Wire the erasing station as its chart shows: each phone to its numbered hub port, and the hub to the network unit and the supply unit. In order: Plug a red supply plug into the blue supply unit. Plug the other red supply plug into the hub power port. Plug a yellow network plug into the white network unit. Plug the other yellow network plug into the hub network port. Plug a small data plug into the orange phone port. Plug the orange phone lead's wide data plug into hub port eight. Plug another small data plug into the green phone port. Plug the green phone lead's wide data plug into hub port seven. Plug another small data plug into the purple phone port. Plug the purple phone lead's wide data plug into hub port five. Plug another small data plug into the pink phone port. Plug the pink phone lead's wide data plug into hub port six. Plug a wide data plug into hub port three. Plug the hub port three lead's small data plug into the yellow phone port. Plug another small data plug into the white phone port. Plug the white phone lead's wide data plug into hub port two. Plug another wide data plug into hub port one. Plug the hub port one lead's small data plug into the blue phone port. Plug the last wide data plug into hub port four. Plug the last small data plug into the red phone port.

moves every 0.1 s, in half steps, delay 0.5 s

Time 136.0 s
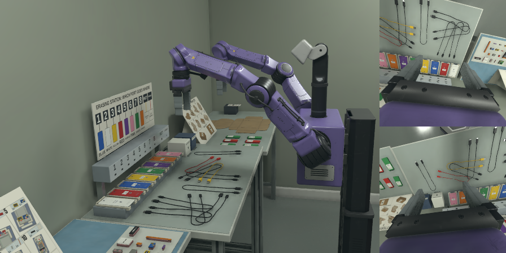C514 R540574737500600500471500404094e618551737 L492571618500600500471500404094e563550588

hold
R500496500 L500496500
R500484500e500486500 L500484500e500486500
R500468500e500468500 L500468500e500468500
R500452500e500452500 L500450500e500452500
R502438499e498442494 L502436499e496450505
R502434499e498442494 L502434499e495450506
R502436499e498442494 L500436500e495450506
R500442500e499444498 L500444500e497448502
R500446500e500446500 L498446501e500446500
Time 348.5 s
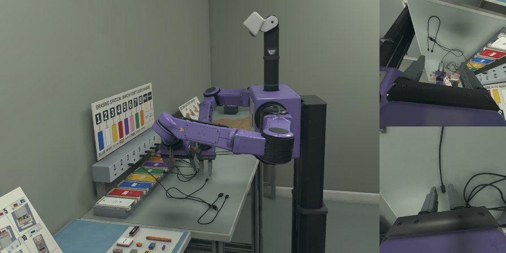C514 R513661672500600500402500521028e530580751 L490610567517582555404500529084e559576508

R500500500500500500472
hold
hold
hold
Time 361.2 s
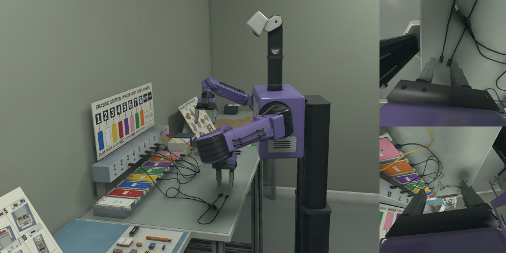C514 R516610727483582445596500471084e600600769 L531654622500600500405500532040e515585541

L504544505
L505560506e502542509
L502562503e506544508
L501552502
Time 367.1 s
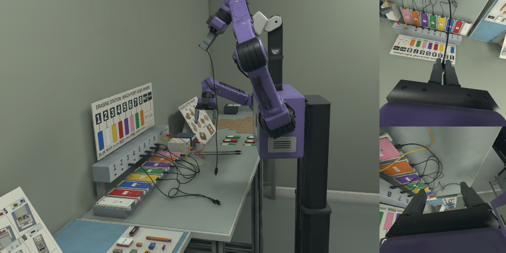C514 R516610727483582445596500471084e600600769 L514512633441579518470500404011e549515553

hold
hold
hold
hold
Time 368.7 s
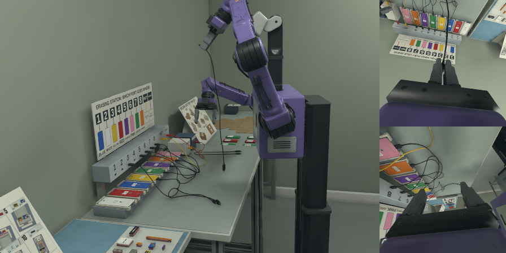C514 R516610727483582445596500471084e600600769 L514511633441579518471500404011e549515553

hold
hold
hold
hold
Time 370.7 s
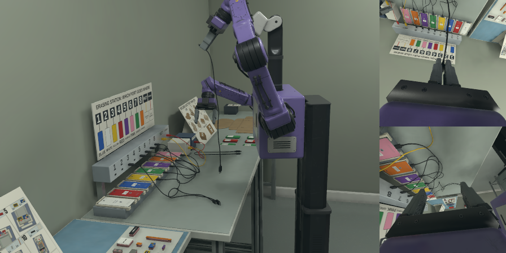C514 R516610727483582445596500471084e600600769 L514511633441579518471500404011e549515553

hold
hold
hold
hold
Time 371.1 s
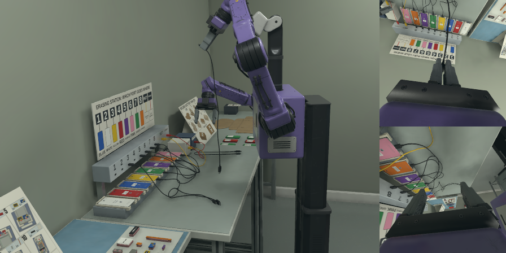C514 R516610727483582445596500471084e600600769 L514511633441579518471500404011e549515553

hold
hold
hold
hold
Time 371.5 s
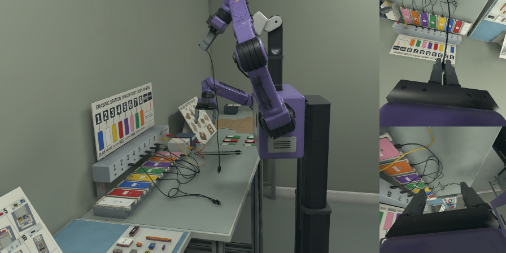C514 R516610727483582445596500471084e600600769 L514511633441579518471500404011e549515553

hold
hold
hold
hold
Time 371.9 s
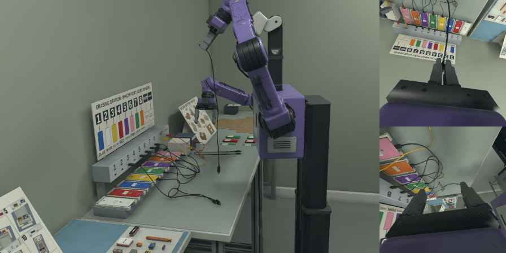C514 R516610727483582445596500471084e600600769 L514511633441579518471500404011e549515553

hold
hold
hold
hold
L497506510500494500500
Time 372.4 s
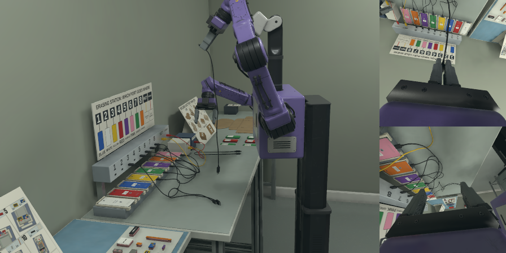C514 R516610727483582445596500471084e600600769 L514511633441579518471500404011e549515553

L496514521500486500500
L491524534500476500500
L489528546501470502500
L487532550501466502500e511478557
L489534551501464502500e503482563
L490534550500464500500e496486568
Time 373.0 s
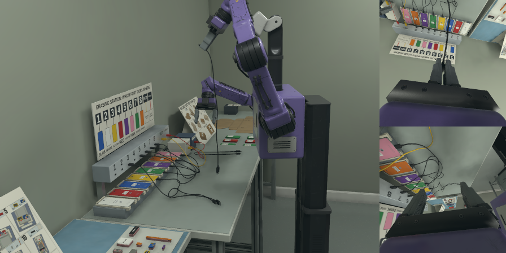C514 R516610727483582445596500471084e600600769 L514511633441579518471500404011e549514553

L490534550500464500500e500488573
L489534551500466500500
L489534551501466502500
L490534553501466502500
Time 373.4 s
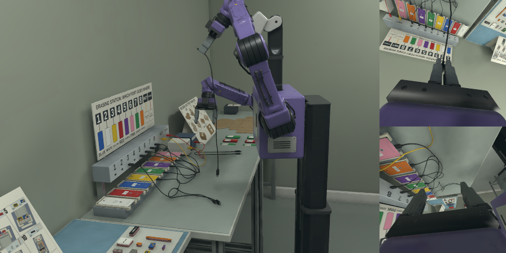C514 R516610727483582445596500471084e600599769 L512516639439579508486500401011e551511560

L491536552500464500500
L492536549500466500500
L492536546500468500500e514504578
L494534535501476502500e506508558
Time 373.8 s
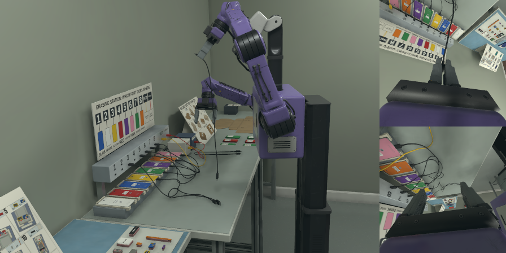C514 R516610727483582445596500471084e601599769 L510521648439579496507500400011e551509572

L495534524501484502500e499506538
L497532512
L500530503500496500500
L498534491500498497500
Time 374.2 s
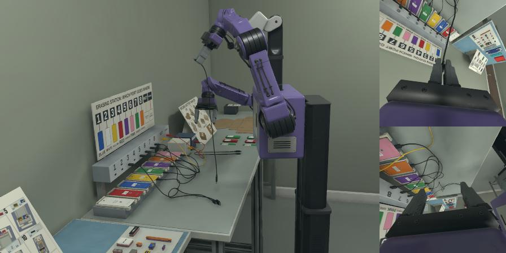C514 R516610727483582445596500471084e600599769 L509527656441579483527500404011e555507586

L496544478502500493500
L490556450506500488500e468502434
L484568419508500481500e455506401
L480572394510500477500e449514380
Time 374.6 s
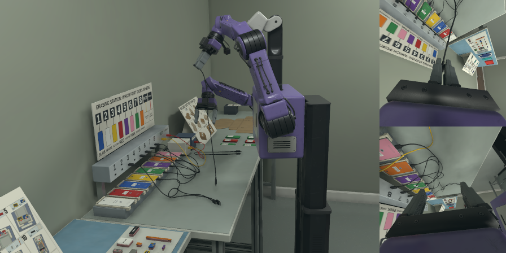C514 R516610727483582445596500471084e600599769 L508533662443579477538500407011e556509594

L480576384511500474500e450524375
L479578383509500473500e453536372
L482582386509502473500e456546373
L480588387508508474500e459560370
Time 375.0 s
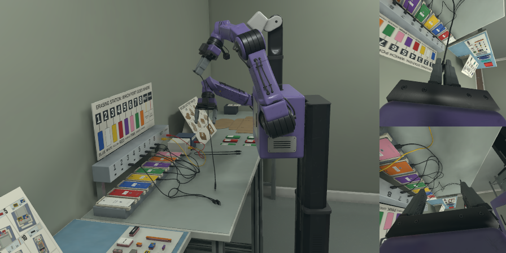C514 R516610727483582445596500471084e601599769 L507540659445580477538500408011e554508590

L478594388507514477500e464574369
L477602387506520478500e469588370
L479608386506522481500e484594376
L479610386504524479500e495602381
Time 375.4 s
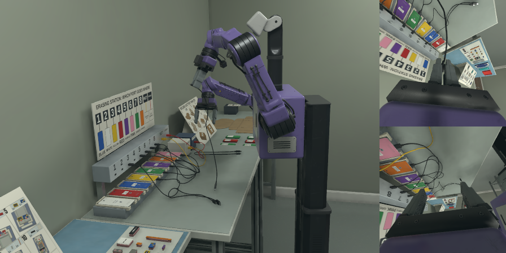C514 R516610727483582445596500471084e601600769 L504552641456588483538501408011e545512569

L480612387503526480500e507610390
L476614393503526480500e512614400
L473618398503528480500e519614416
L464624409501528482500e516604435
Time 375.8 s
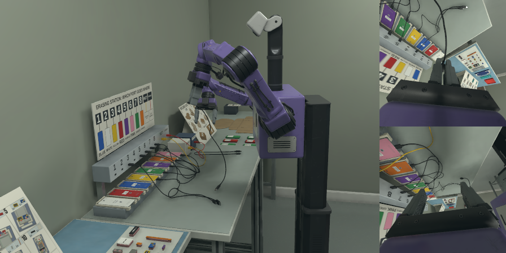C514 R516610727483582445596500471084e601600769 L500567623467594490532501405011e539523547

L455630424501530482500e507590457
L445634447500532483500e490570480
L435638467499534486500e473558498
L426640486498534487500e452546519
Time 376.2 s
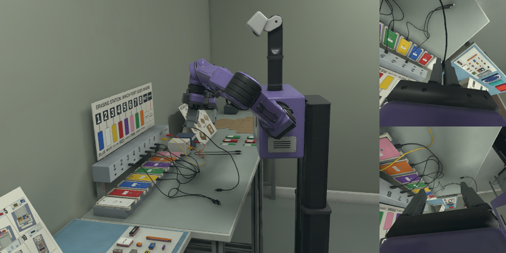C514 R516610727483582445596500471084e601600769 L496586604477597497518501402011e539541528

L422640496499534488500e440542533
L418638502497532490500e431542545
L415632504498530491500e432546549
L410616508499524496500
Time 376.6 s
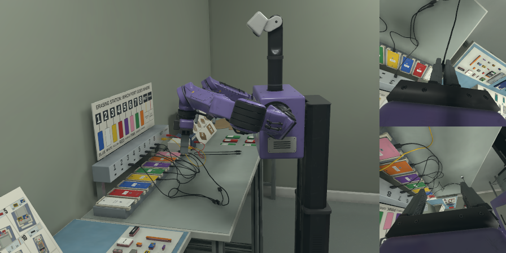C514 R516610727483582445596500471084e600600769 L491604591487599500503501400011e540557519

L406598508500516497500
L406576511
L408560514
L416546518
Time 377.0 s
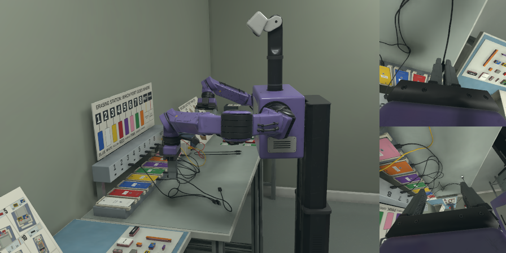C514 R516610727483582445596500471084e601600769 L477630588497600501482500402011e531564523

L424538522e459532559
L436530521
L449524519
L465514514
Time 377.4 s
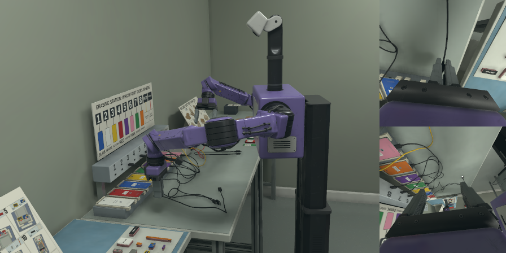C514 R516610727483582445596500471084e601599769 L463648589501600500471501404011e521571533

hold
hold
hold
hold
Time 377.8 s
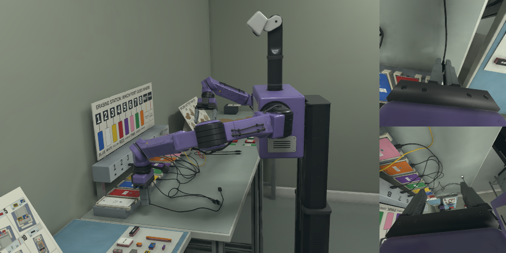C514 R516610727483582445596500471084e601599769 L450656592501600500470501404011e513576543

hold
L495498504
L489498506498500501500
L483498508
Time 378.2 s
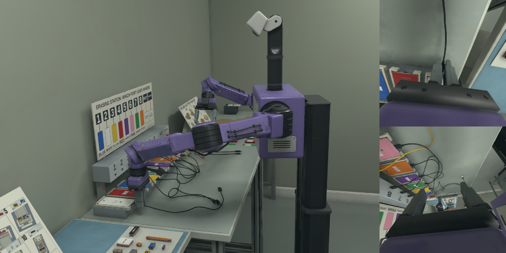C514 R516610727483582445596500471084e601599769 L446658593501600500471501404011e511578547

L480500507
L479500506
L480500507
L479500506
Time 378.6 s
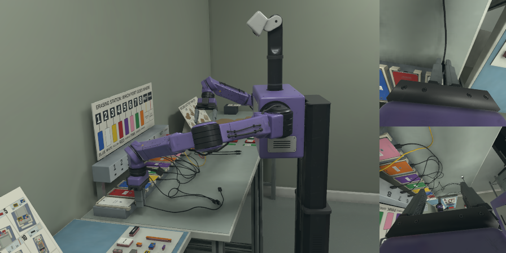C514 R516610727483582445596500471084e601599769 L446658593500600501471501404011e511578547

L476502508
L478502507
hold
hold
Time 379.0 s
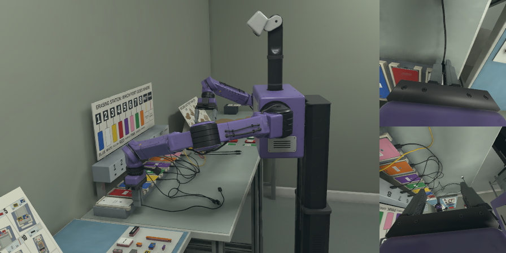C514 R516610727483582445596500471084e601599769 L443657594500600500471500404011e510578550

L485502506
R494502502
hold
L486502505
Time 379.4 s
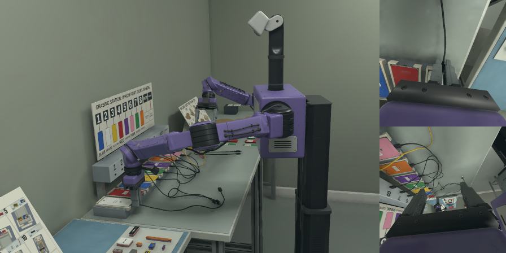C514 R516610727483582445596501471084e601599769 L442657595501600499471500404011e509579553

hold
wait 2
L492502503
L497502502502500503510
L498500501502500503506
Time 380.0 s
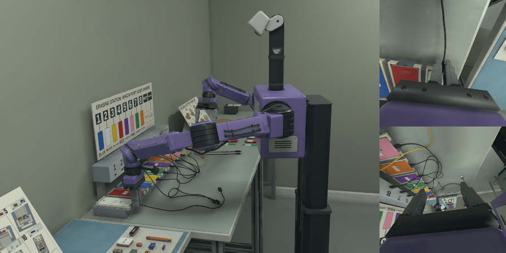C514 R517610727483582445596501471084e601599769 L442657595501600499471499404011e509579553

hold
hold
R500498497 L502498496
L503494498
L503488498500500500523
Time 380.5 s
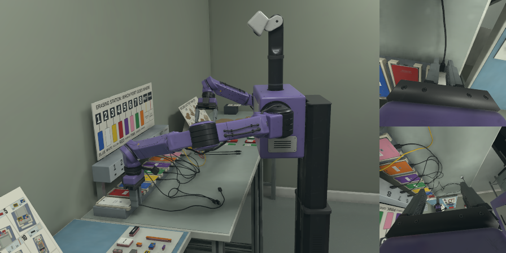C514 R516610727483582445596500471084e601599769 L441657595500600500471500404021e509578553

L508474501500502500500
R503500500 L520464507500506500500e508482481
R503500500 L552464526501518502500e518480464
L587476545502532506500e524484452
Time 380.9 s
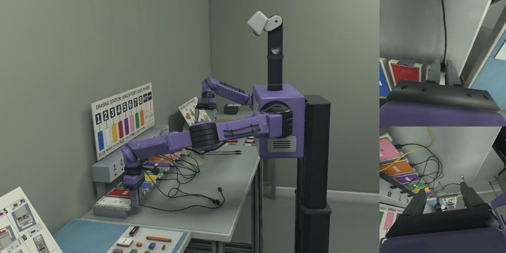C514 R516610727483582445596500471084e601599769 L441657595500600500471500404017e509578552

L613484560503544508500e527482449
L627492569503550508500e528490451
L632492571505552506500
L633494573506554505500
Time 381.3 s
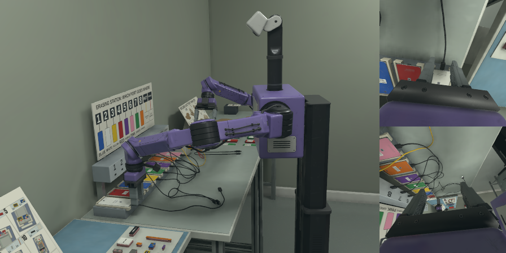C514 R516610727483582445596500471084e600599769 L443653595499600500469500405040e510576550

L633494573506554505500
L633494573506554505500e507500490
L634494574508552504500e502502496
L634494574508552504500e497506502
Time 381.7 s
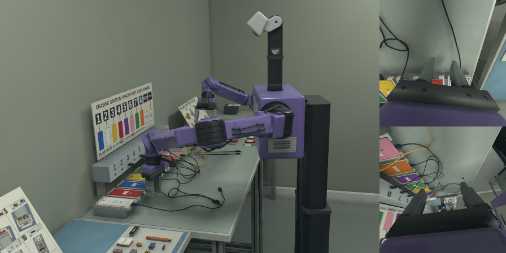C514 R516610727483582445596500471084e600599769 L458651603496600502450499413040e514573542

L634494574510552503500e489504518
L633494573510552503500e485504524
L633492573510552503500e479508536
L632496571508552501500e473512548
